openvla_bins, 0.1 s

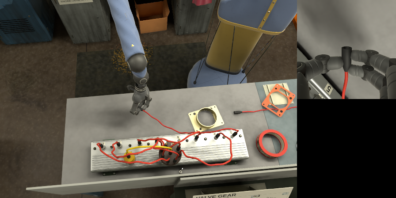R -46 62 1373, -4 65 76, 59 -60 54, 8, tips 0 -17 157, 15 15 159, -15 13 159. Base. Camera 1350, -3 -41 -91

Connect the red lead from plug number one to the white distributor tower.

133 127 121 112 136 138 0 128 128 128 128 128 128 128 128 128 128 128 128
